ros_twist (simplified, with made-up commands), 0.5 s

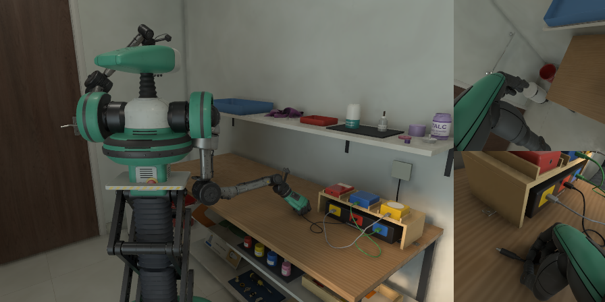R 164 -641 -4, 35 -23 -91, -54 -84 0, 0, tips 18 37 106, 19 51 108, 7 45 63, -10 43 56, -22 42 51. L 484 78 625, 0 0 -100, -100 0 0, 96, tips 15 12 123, 21 -106 124, 4 -106 125, -13 -107 122, -28 -104 102. Base. Camera -1097 -320 636, 97 2 -26, 2 -100 -1

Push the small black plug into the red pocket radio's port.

right_twist: {linear: {x: 0.006, y: 0.020, z: -0.001}, angular: {x: 0.00, y: 0.00, z: 0.00}}
right_gripper: {position: 0.005}
right_thumb: {thumb_x: -0.001, thumb_y: -0.027, thumb_z: 0.006}
right_index: {index_x: -0.006, index_y: 0.037, index_z: 0.007}
right_middle: {middle_x: -0.002, middle_y: -0.001, middle_z: 0.011}
right_ring: {ring_x: 0.000, ring_y: -0.003, ring_z: 0.011}
right_little: {little_x: 0.001, little_y: -0.003, little_z: 0.010}
left_twist: {linear: {x: 0.000, y: 0.000, z: 0.000}, angular: {x: 0.00, y: 0.00, z: 0.00}}
left_gripper: {position: 0.096}
left_thumb: {thumb_x: 0.000, thumb_y: 0.000, thumb_z: 0.000}
left_index: {index_x: 0.000, index_y: 0.000, index_z: 0.000}
left_middle: {middle_x: 0.000, middle_y: 0.000, middle_z: 0.000}
left_ring: {ring_x: 0.000, ring_y: 0.000, ring_z: 0.000}
left_little: {little_x: 0.000, little_y: 0.000, little_z: 0.000}
cmd_vel: {linear: {x: 0.000, y: 0.000}, angular: {z: 0.000}}
